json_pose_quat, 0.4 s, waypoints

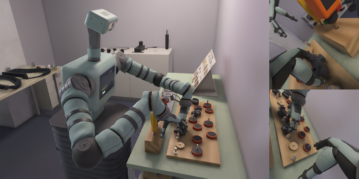R 470 -172 151, 0 0 -100, 87 50 0, 81, tips 13 -10 103, 20 89 104, 5 90 105. L 493 22 53, 1 0 -100, 1 100 0, 51, tips 13 -9 105, 20 -72 106, 6 -72 105. Base. Camera 540 -873 661, -28 87 -40, 96 29 -5
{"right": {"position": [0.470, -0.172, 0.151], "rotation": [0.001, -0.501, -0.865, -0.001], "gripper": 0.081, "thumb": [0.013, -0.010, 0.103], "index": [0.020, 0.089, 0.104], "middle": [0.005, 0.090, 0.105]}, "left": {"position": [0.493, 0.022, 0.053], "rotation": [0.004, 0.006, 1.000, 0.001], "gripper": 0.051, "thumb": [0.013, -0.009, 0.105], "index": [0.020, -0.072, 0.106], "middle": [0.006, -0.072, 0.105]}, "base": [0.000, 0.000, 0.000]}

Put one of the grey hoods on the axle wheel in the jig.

{"left": {"position": [0.482, 0.049, 0.107], "gripper": 0.036, "thumb": [0.014, -0.029, 0.102], "index": [0.019, -0.064, 0.105], "middle": [0.005, -0.059, 0.103]}}
